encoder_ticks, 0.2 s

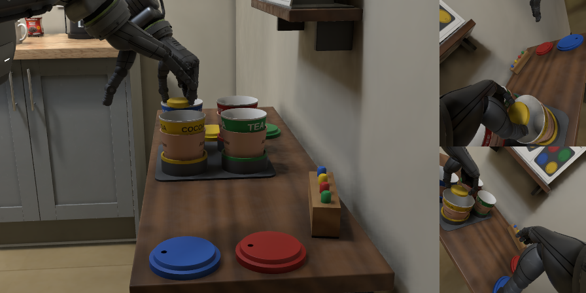R joints 129 88 -118 131 -100 65 -148, 429 -300 202, 0 0 -100, 97 26 0, 81, tips 13 -21 98, 18 99 98, 3 99 100, -10 99 97, -24 97 79. L joints 105 20 -105 112 63 -60 73, 474 -59 149, 0 0 -100, -86 51 -1, 29, tips 13 -9 105, 13 -64 106, 5 -37 60, -8 -34 54, -18 -33 49. Torso joints 662. Base. Camera 472 -1075 370, 7 95 -30, 100 -8 -1
3517,3045,711,3542,911,2790,363,81,13,-21,98,18,99,98,3,99,100,-10,99,97,-24,97,79,3242,2270,854,3317,2765,1370,2876,29,13,-9,105,13,-64,106,5,-37,60,-8,-34,54,-18,-33,49,662,0,0,2048

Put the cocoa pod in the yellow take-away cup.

3517,3045,710,3542,911,2790,363,81,13,-21,98,18,99,98,3,99,100,-11,98,97,-24,97,79,3224,2264,842,3312,2736,1374,2886,26,13,-11,105,12,-63,105,5,-36,61,-8,-34,54,-18,-33,49,662,0,0,2048
